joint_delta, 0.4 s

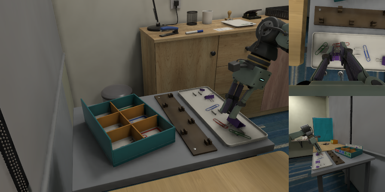R joints -62 103 70 145 91 89 -88, 582 -65 58, 42 1 -91, 2 -100 0, 18. Torso joints 491. Base. Camera 991 464 441, -23 -86 -46, -96 28 -5

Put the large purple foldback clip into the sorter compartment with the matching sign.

R495508468507470510495491 B500500500
